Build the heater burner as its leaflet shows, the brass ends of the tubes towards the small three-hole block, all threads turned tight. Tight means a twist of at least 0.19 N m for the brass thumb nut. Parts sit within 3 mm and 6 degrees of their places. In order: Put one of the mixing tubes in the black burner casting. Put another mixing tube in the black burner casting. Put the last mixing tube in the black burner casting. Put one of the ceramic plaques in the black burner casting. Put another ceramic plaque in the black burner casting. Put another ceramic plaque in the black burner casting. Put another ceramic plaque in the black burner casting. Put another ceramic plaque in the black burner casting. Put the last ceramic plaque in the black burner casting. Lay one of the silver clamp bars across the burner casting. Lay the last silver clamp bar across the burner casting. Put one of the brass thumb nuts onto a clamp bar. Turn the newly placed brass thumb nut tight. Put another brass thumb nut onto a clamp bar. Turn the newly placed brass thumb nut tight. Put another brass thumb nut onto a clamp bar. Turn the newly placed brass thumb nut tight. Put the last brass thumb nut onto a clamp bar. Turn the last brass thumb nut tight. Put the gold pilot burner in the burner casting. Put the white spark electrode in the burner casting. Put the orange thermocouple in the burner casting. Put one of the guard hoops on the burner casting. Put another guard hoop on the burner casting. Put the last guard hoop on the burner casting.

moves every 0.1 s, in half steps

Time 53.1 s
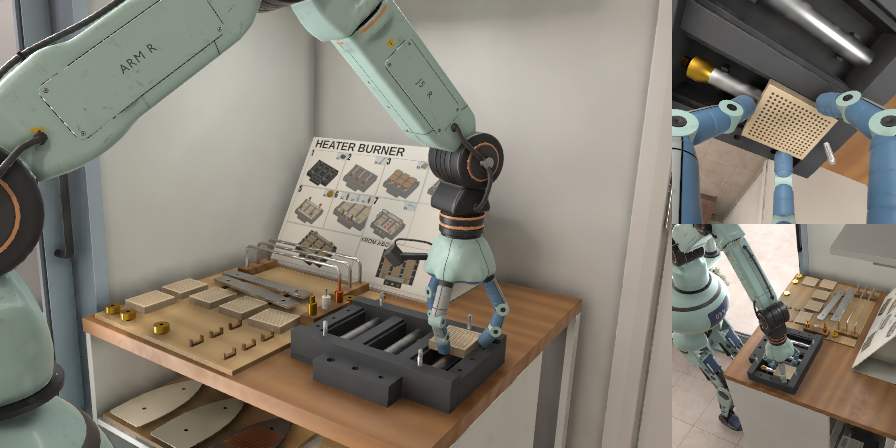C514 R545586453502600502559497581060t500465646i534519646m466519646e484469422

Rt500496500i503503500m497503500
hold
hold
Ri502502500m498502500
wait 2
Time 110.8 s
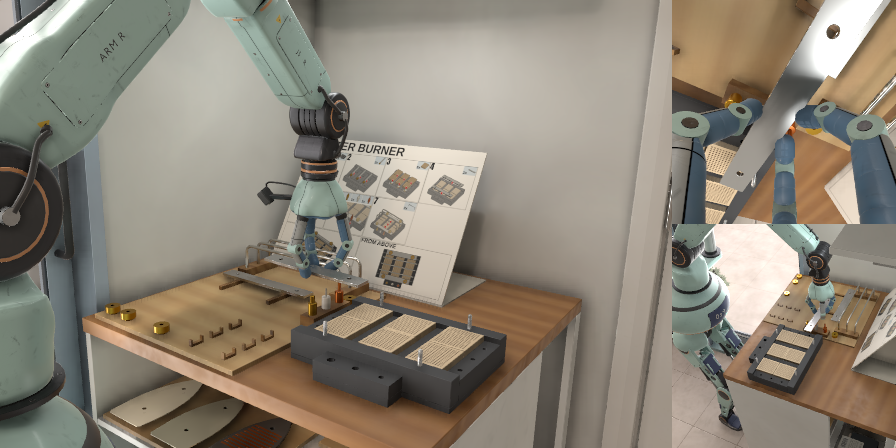C514 R498576498500600501563500577028t500472647i516510644m484510645e459462439

R593494446
R595494445500498500500
R595492445500496500500
R593494446
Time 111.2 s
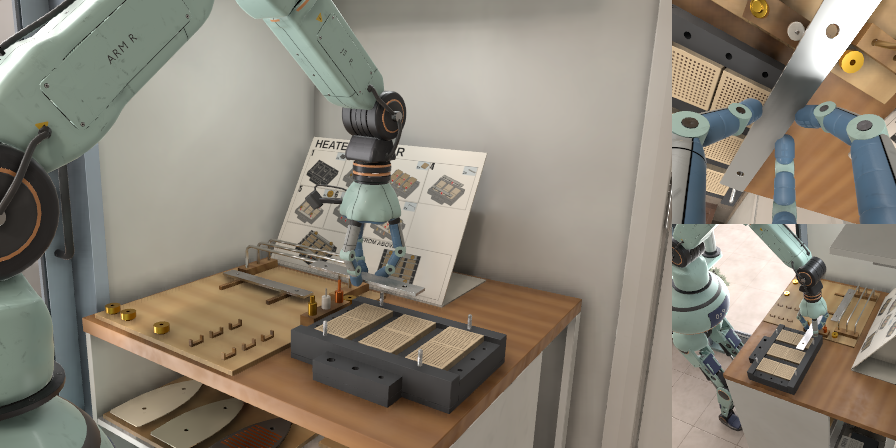C514 R518575486499600501562500579028t500471647i516510644m484510645e468463434

R589500448498496499500
R581506452t500518492
R561516464501498498500
R541524477
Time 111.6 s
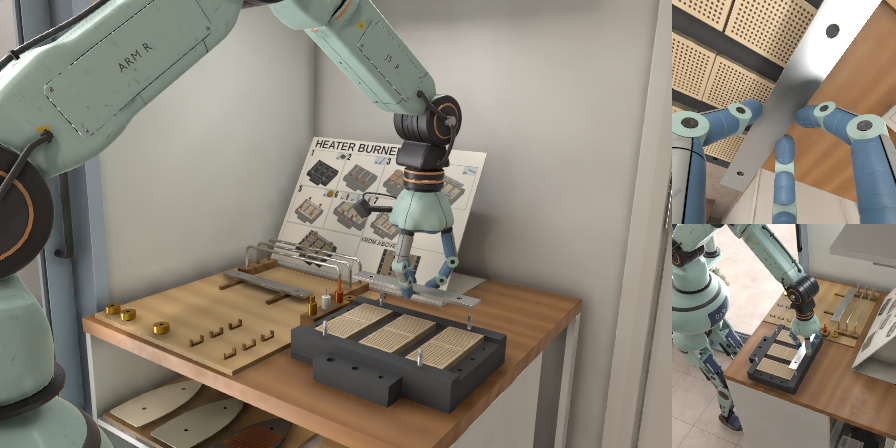C514 R535576476499600501560500580028t500472647i516510644m484510645e477468431

R519518489
R504504498
hold
hold
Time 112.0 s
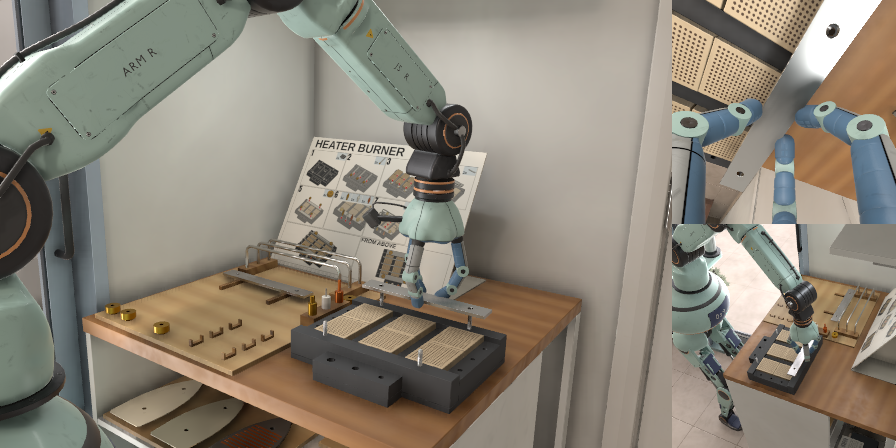C514 R538579475500600501560499580028t500472647i516510644m484510645e479470430

R500500503493500505500
R502504507487500510500
R503508505
R502508501
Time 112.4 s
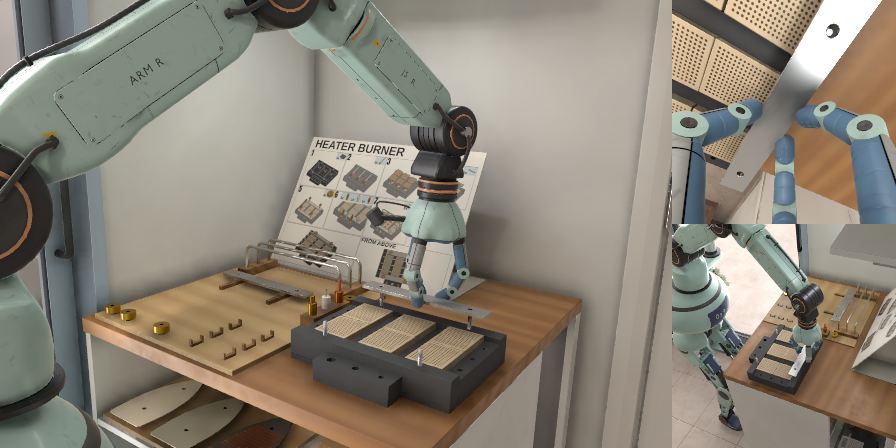C514 R538580476495600495560507580028t500472647i516510644m484510645e481474433

R498506499
R498508499
R500506500
hold
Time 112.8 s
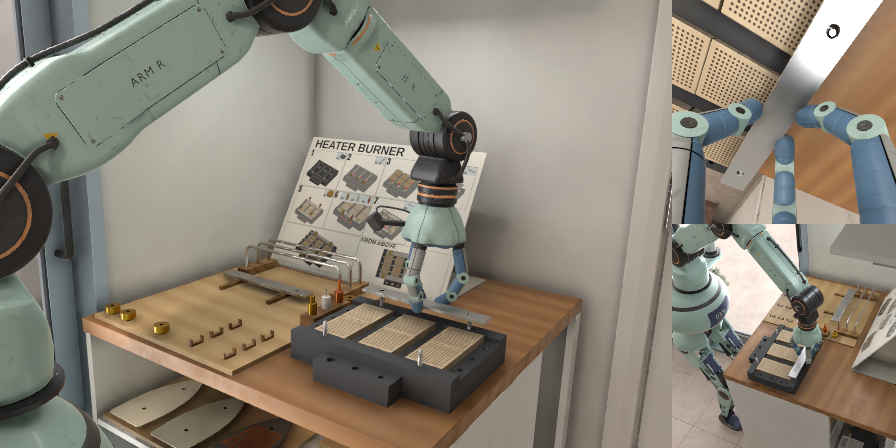C514 R538581475495600496560506580028t500472647i516510645m484510645e481475433

hold
hold
R500504500495500503500
R502506501491500505500
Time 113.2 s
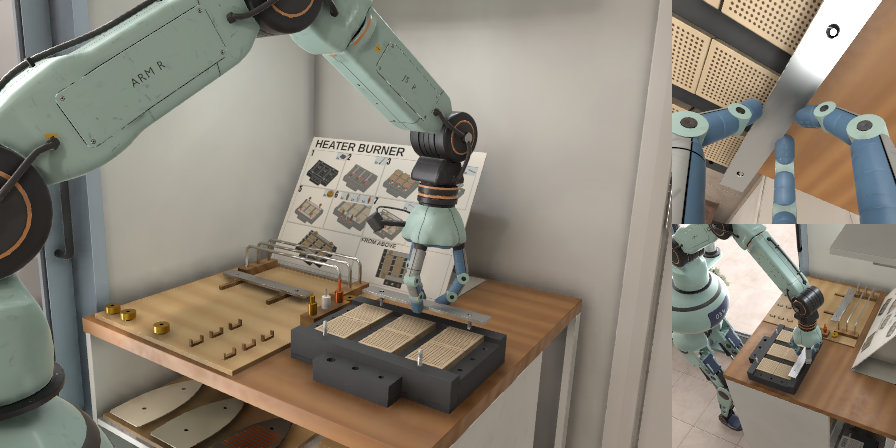C514 R538582475494600494560508580028t500472647i516510644m484510645e481476434

R502510501491500505500
R502508501492500507500
R500508500491500508500
R502508501489500507500
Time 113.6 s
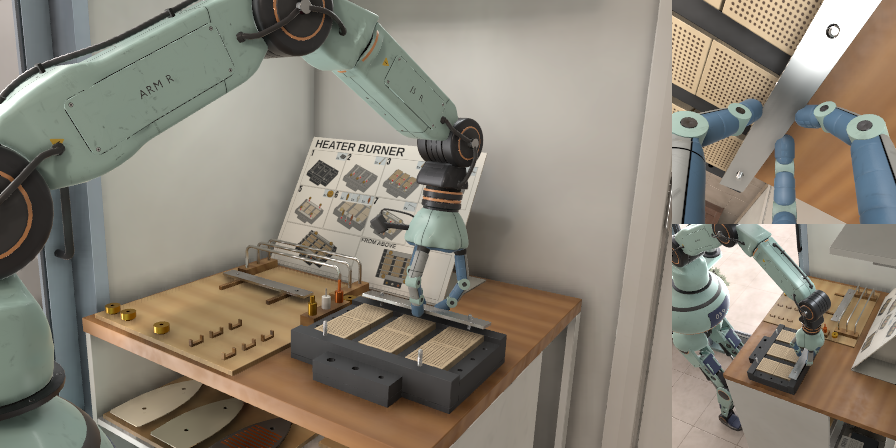C514 R538584475489599488559516579028t500472647i516510645m484510645e484482436

R502510501491500505500
R500510500493500505500t500514495i499493498m501492498
R500508500496500505500t500505499i500498500m500498500
R498508499t500499500i501501500m499501501
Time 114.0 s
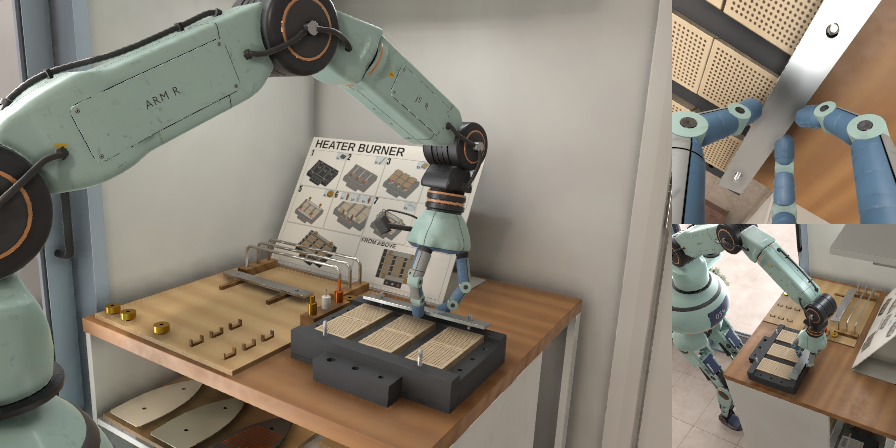C514 R538585476486597483558522578028t500471647i516510644m484509644e486486438

Rt500497500i503502501m497502501
Rt500498499m496503501
Ri504502501
Rt500502500
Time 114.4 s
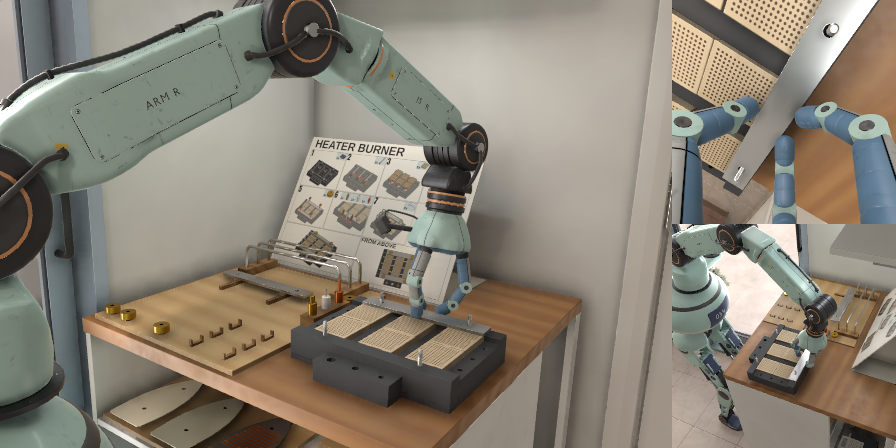C514 R538585476486597483558523578031t500468647i516510643m484510643e486487438

Ri505502501m495503502
Rt500502500i505502502m495503503
Ri506502502m494503503
Rm493504504
Ri506503503
Rm492504504
R499504502i505503503m492505504
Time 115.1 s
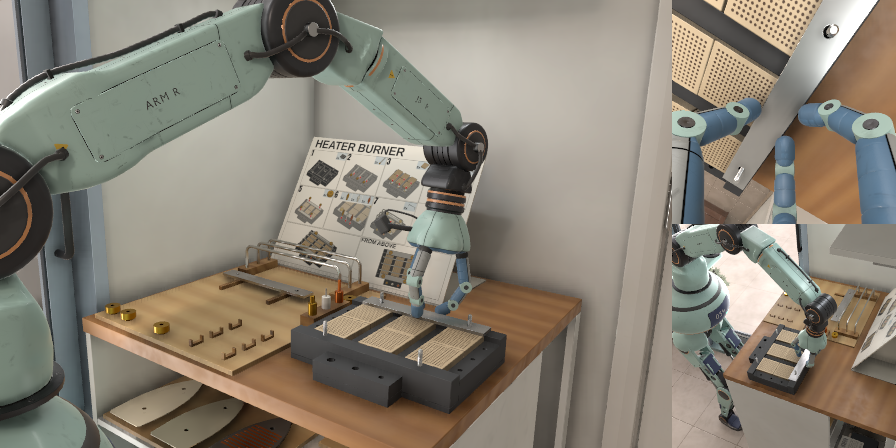C514 R538585476486597483558523578032t500470647i519511644m483511644e486486438

R494482508m491505504
R486460517501500498500t500499500i506503502m491505504
R461454536507500495500i504502500m494503500
R436462552509500492500m498501499
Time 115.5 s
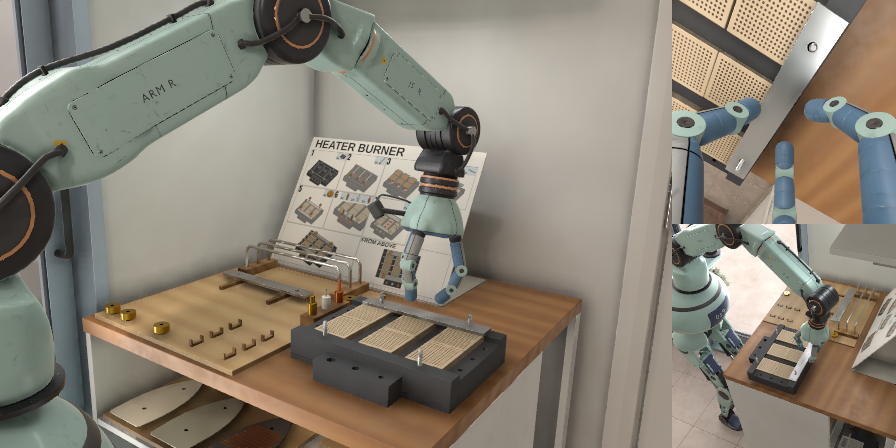C514 R534578480487598485559520578044t500469647i525514647m474516648e482481438

R420480559510500490500
R415496563513500490500
R412504563515500491500
R412504563513500493500i501500500
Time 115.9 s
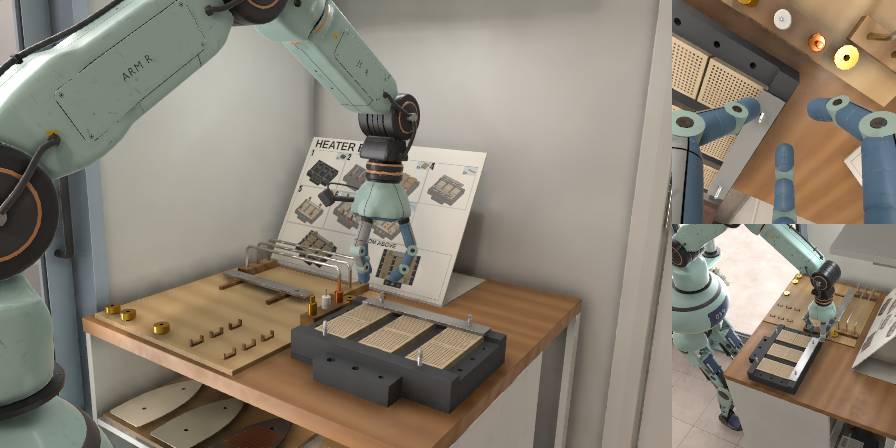C514 R516576494495600493560508580045t500469647i526515646m474516646e470471441

R413504561512500492500m499500500
R409506563513502490500
R413504561513502490500
R412506563513500490500
